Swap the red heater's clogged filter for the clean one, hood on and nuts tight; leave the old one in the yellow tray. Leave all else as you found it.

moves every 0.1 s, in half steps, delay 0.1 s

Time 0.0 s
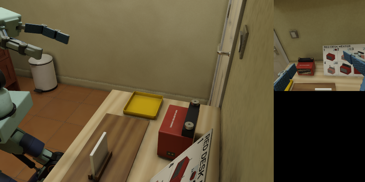C532 R449557391594530482485487402138e319533464

hold
Re493502493
Re482506479
Re477508473
Re476508471
Re478508472
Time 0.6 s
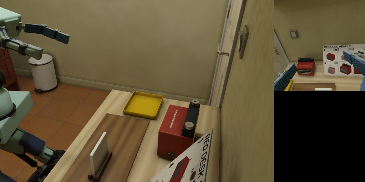C532 R449557391594530482485487402138e315535458

hold
hold
hold
B504501493
B511502478
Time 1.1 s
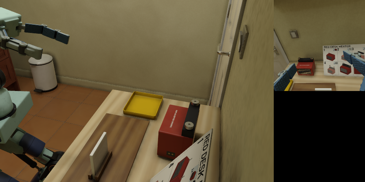C532 R449557391593530481485487402138e314535457

B521503460
B528503447
B530503442
B528503445
B523503456
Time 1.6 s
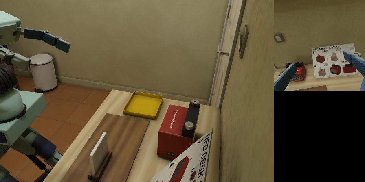C532 R450557373588530464467487407138e330535463

B514502473
hold
hold
hold
hold
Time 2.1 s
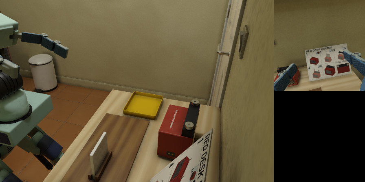C532 R450557368587530460462487408138e334535464

hold
hold
R500496500
R500486500e500486500
R500476500e498474499
R500466500e498464499
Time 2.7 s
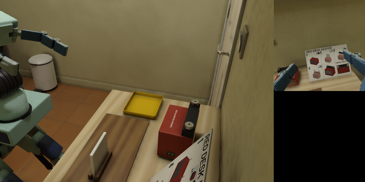C532 R450554368587530460462487408138e334534464

R500458500e502460501
R500450500e505458503
R500452500e505458503
R500456500e502458501
R500460500e498460499
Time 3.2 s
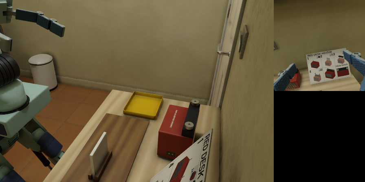C532 R450541368587530460462487408138e334521465

R500460500e498460499
R500458500e500460500
R500460500e500460500
R500460500e500460500
R500462500e498460499
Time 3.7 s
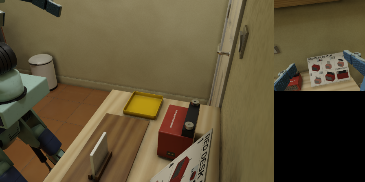C532 R450530368587530460462487408138e334510465

R500462500e498460499
R500460500e498460499
R500460500e500460500
R500458500e500460500
R502458501e500458500
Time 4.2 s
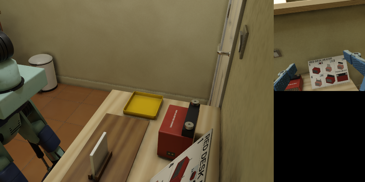C532 R450519368587530460462487408138e334499465

R502460501e500458500
R500460500e500458500
R498462499e498460499
R498468499e495460497
R500478500e496468495
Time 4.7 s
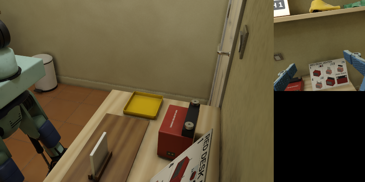C532 R450508368586530460462487408138e334487465

R502490501e497484498
hold
hold
hold
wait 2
Re489504491
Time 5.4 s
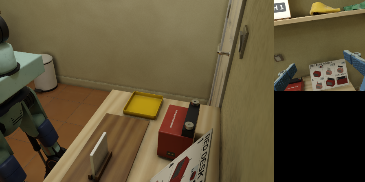C532 R450507369587530460462487408138e334485464

Re474510477
Re467512470
Re470512469
Re471512470
Re473514471
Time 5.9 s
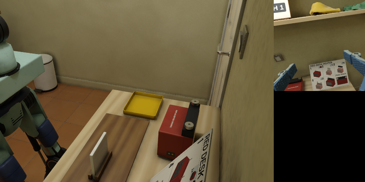C532 R450507368587530460462487408138e326488457

Re477514473
Re478512475
R507508504498498503500e489506479
R521526511495496511500e513492491
R537544521492494521500e536478499
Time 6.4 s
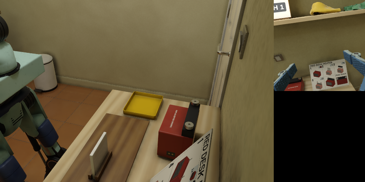C532 R451508369586532461464485408138e323490451

R553562528488492530500e553468502
R558572532486488534500e566464501
R561578534485486535500e574464499
R563580535485484535500
R564580538487482536500
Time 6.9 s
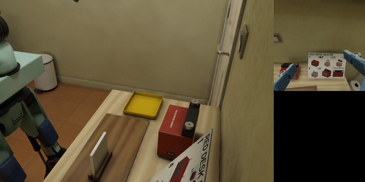C532 R466527377578552464481465408138e341481450

R564580538488480535500
R562580537489480536500
R563580535490478534500
R565580536491476532500
R564580538491476532500
